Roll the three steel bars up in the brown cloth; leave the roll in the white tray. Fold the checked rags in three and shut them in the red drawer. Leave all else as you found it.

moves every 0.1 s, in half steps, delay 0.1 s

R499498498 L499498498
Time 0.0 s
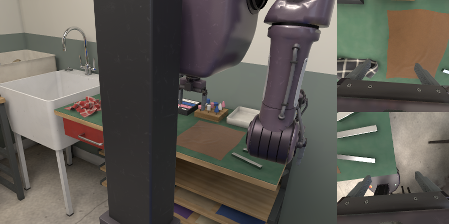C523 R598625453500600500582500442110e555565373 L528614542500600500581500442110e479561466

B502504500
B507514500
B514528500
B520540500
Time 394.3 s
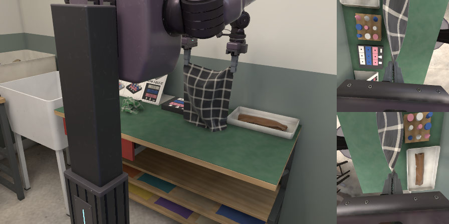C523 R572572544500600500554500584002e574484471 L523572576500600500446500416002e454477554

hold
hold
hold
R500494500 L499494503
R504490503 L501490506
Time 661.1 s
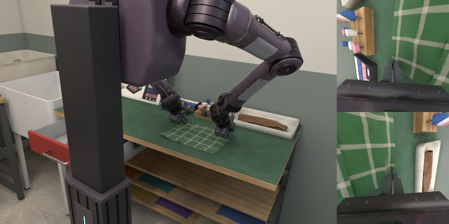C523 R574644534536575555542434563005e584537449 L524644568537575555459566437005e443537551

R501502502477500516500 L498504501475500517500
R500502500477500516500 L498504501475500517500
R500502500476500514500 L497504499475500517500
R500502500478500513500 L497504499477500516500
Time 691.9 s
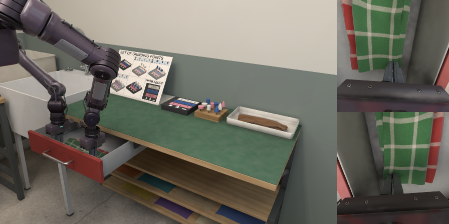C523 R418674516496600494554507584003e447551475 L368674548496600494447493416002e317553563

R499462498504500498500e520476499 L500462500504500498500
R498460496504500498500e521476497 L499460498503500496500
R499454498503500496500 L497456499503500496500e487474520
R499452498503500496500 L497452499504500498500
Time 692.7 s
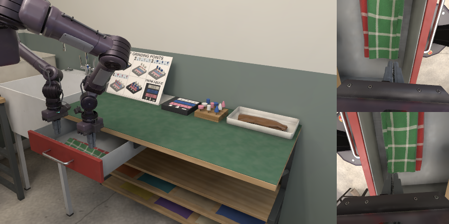C523 R418654516499600499554501584003e457541470 L367654547500600498446499416002e310543571

R499466498 L497468499
R499478498 L498480496
R497488499 L501488497
R499496498
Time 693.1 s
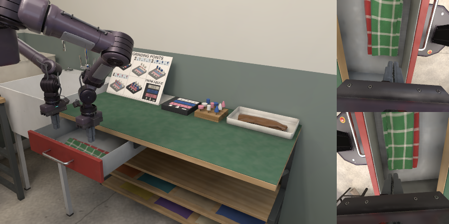C523 R418647516500600500554500584003e459537468 L367647547500600500446500416002e307540572

hold
hold
hold
L497498490504500498500
L496496482507500496500
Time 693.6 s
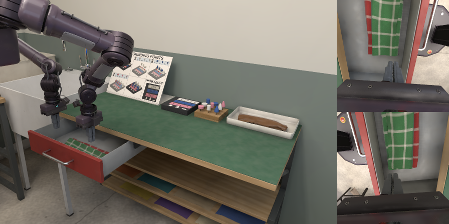C523 R418647516500600500554500584003e459537468 L367647547500600500446500416002e307540572

L495494471512500492500
L494492461517500489500
L493490450521500488500e504512496
L493490445522500485500e511516490
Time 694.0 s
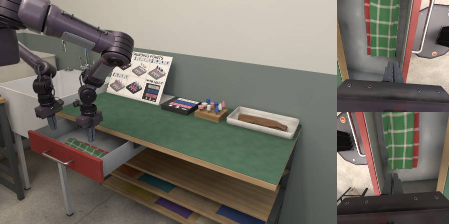C523 R418647516500600500554500584003e459537468 L366646540507599511447512416002e306541572

L496496446525500483500e515524486
L499504447525500483500
L499512449527500482500
L499516453527500482500
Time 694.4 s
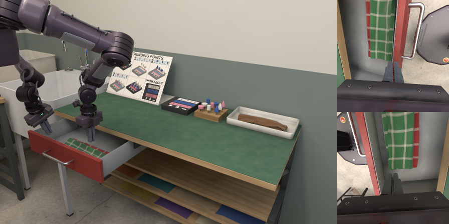C523 R418647516500600500554500584003e460537468 L366646527520593531450537422002e312549567

L501520462528500484500
L504522467526500485500
L507526474522500485500
L509530482520500486500
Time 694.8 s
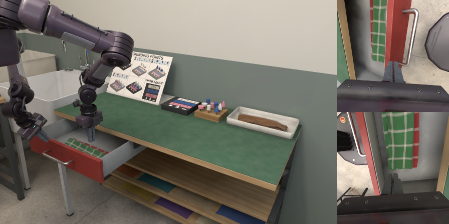C523 R418647516500600500554500584003e459537468 L367652520531582548456557431002e325555559

L511532490519500488500
L512532496515500490500
L512530501512500492500
L511524504508500494500
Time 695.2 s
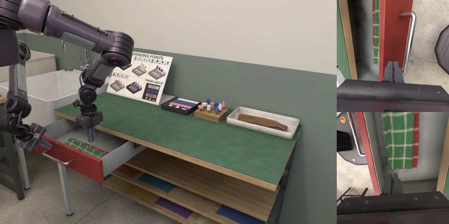C523 R418647516500600500554500584003e459537468 L370659519537573558461569439002e333559550

L507518505505500497500
L506512508
L502508508
L500504504
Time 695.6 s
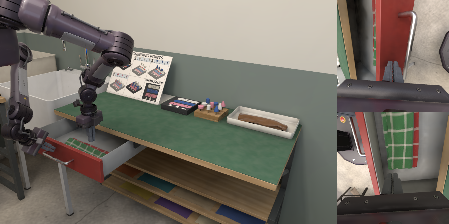C523 R418647516500600500554500584003e459537468 L372662520538571560462571440002e335560548

hold
hold
hold
L499498503
L502498504
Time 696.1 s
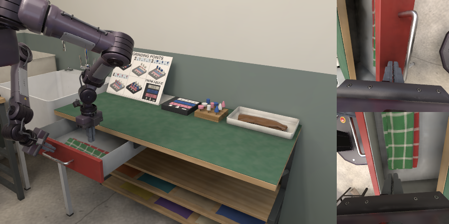C523 R418647516500600500554500584003e459537468 L372662521538571560462571440002e335560548

L504500507
L506502513
L510502520
L518502531
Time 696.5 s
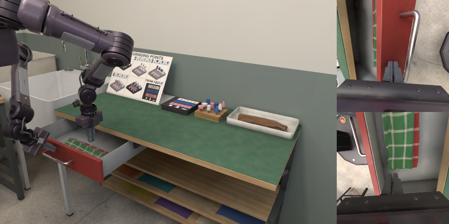C523 R418647516500600500554500584003e459537468 L372662521537571559462570440001e336559548

L526504543
L532504556
L535504558
L536504560
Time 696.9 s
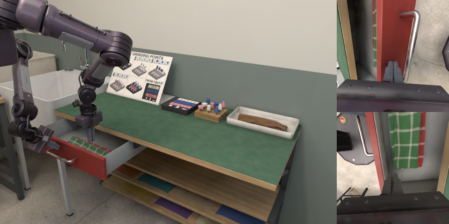C523 R418647516500600500554500584003e459537468 L376662527537572559462570440001e336557550

L536504560e522476509
L536504560e523474506
L537504562e518476509
L539504561e516478510
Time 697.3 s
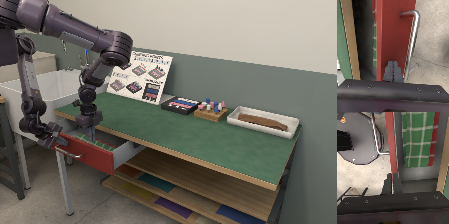C523 R418647516500600500554500584003e459537469 L382662536537571559462570440001e339553553

L539504561e515480508
L539504561e514480506
L539504561e512482505
L537506557e505488506
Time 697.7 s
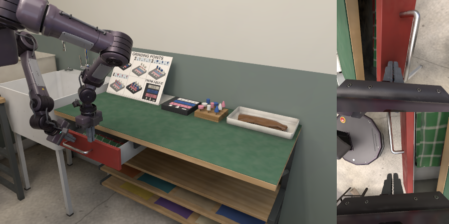C523 R418647516500600500554500584003e459537469 L389662548537571560462570440002e341549555

L535504554e497492508
L532504551e493496508
L530504548e490500507
L528504544e490502507
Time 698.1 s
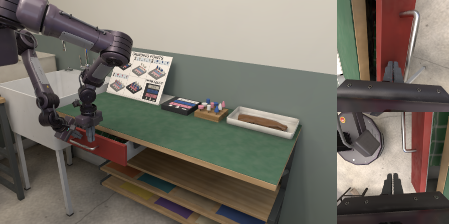C523 R418647516500600500554500584003e459537469 L393662555537571560462570440002e340548556

L526504539e493502504
L525504537e496500502
L523504533e498502501
L520504531e496502502
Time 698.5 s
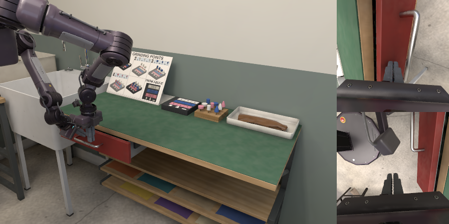C523 R418647516500600500554500584003e459537469 L397662560537571560462570440002e337548558

L518504527e496502500
L516504523e497504499
Le499502498
hold
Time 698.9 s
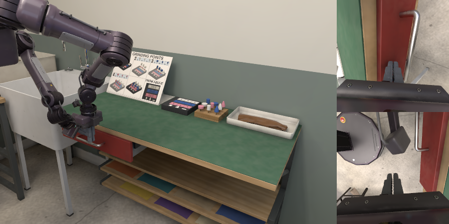C523 R418647516500600500554500584003e459537469 L398662563537571560462570440002e336549558

hold
hold
L512504514
L512504516e497504499
L513504518e493506499
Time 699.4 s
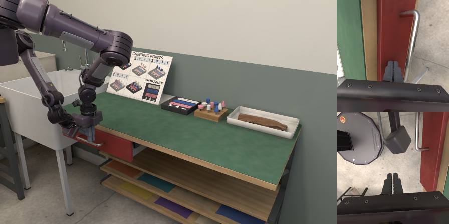C523 R418647516500600500554500584003e459537468 L398662563537571560462570440001e336549558

Le495506498
hold
L510504515
hold
hold
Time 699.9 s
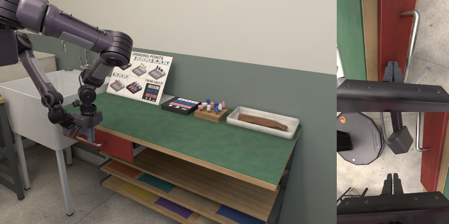C523 R418647516500600500554500584003e459537469 L399662563537571560462570440001e334550558

L512504516
L514504520
L515504522
L514504520e497504499
L514504520e493508499
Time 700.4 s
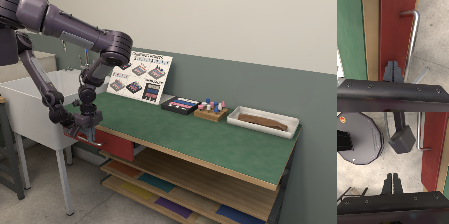C523 R418647516500600500554500584003e459537469 L399662564537571560462570440002e334550558

L514504520e495506498
L514504520e500504496
hold
hold
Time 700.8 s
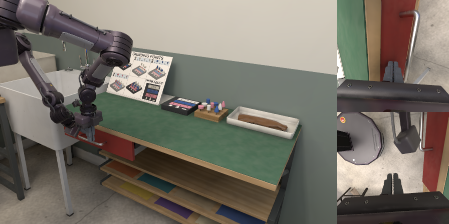C523 R418647516500600500554500584003e459537469 L400662565537571560462570440001e332551559

hold
L513504518
L514504520
L515504522
L516506523
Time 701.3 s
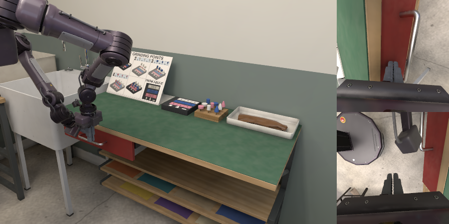C523 R418647516500600500554500584003e459537469 L400662565537571560462570440001e332551558

hold
hold
L514504520
L509502513
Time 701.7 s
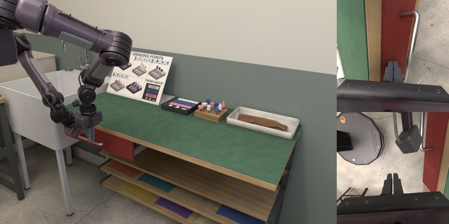C523 R418647516500600500554500584003e459537469 L400662565537571560462570440001e332551558

R501498502 L504500504
R500496500500500500505 L496496493501502497507
R499492498501500497500 L486490480499502498500
R500488496503500496512 L473482469497502499513
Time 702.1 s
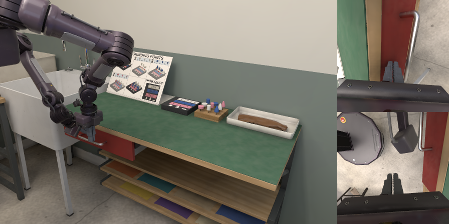C523 R418647516500600500554500584004e460537468 L400662565537571560462570440002e332551559

R502484495507500496500 L466472468495500503500
R504480494511500495513 L462464472491500504526
R507478496512500492500 L462458477488500508500
R510478497512500492513e512484488 L459456480487500509513
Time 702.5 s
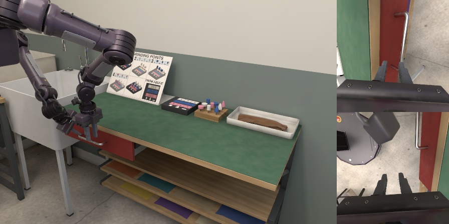C523 R419643515503600506554493584028e461535466 L392655558535575555460566436028e326548564

R510474497512500492500 L456454484487500509500e445478529
R511472495510500493513 L454452485483500511513e438482524
R511470495506500495500 L453448485479500512500e426488517
R511468495504500498512 L450446489476500514512e421494508
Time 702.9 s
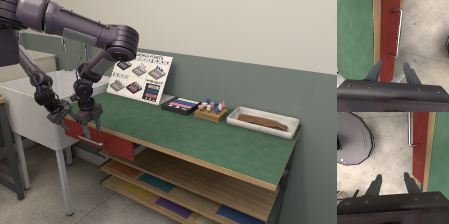C523 R422637515509599514553484583054e464532461 L383645555529584545455554429054e313543570

R513464496 L448446494475500517500e430494503
R513466496500500500510 L447446497475500517510e448488503
R513468498 L449450496475500517500e468480507
R510472497500500500504 L456456497478498515504e479480508
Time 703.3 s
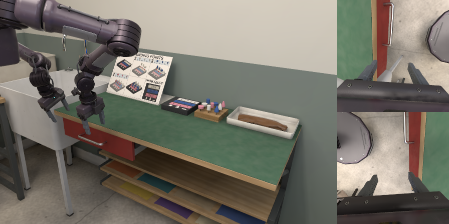C523 R425630514509598515553482583076e467527458 L372632553519594528449534421076e297541572

R509480496 L467468496484498512500
R505486497 L479478497489500510500
L489488496
R499498498
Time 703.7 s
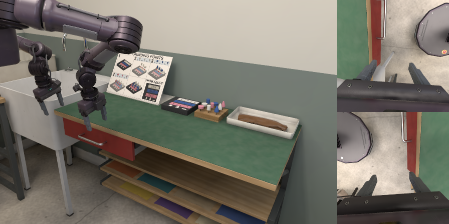C523 R427626514509598515553482583080e468525456 L366626553512598518447521418080e294537573

hold
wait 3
L499500498
L499502498
hold
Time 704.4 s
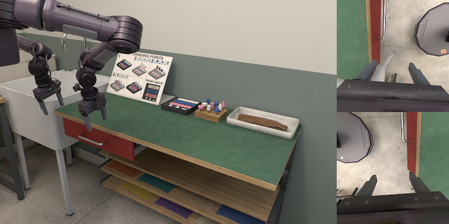C523 R427626514509598515553482583080e468525456 L365626553511598518447521418080e294537573

hold
hold
hold
hold
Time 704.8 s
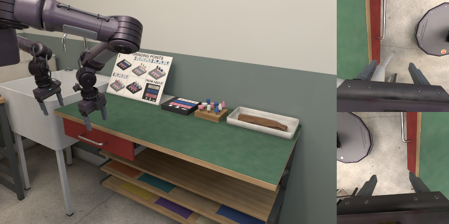C523 R427626514509598515553482583080e468525456 L365626553511598518447521418080e294537573

hold
hold
hold
hold
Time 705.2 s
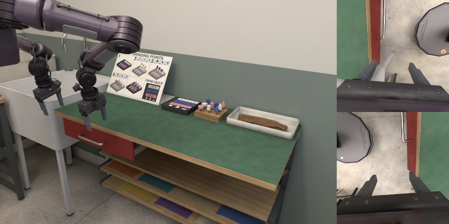C523 R427626514509598515553482583080e468525456 L365626553511598518447521418080e294537573

done
